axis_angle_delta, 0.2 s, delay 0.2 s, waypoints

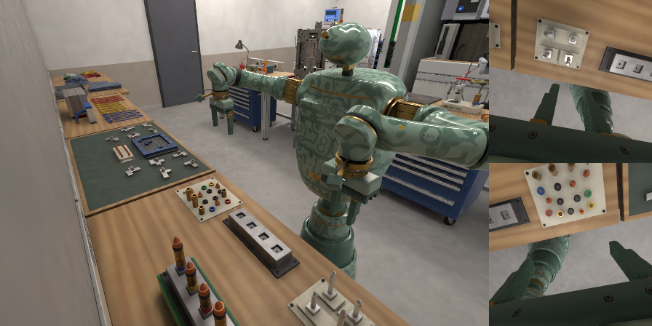R 372 -321 319, 0 0 -100, 1 -100 0, 110. L 424 308 307, -1 -1 -100, 1 -100 1, 34. Base. Camera 865 565 700, -49 -73 -48, -82 57 -2

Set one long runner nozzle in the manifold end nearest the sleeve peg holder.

right position: 0.0 0.0 -5.8; rotation: 0.36 -0.93 0.02 0.6
left position: 0.0 0.0 -5.8; rotation: 0.33 -0.78 -0.53 1.0
base: 0.0 0.0 0.0
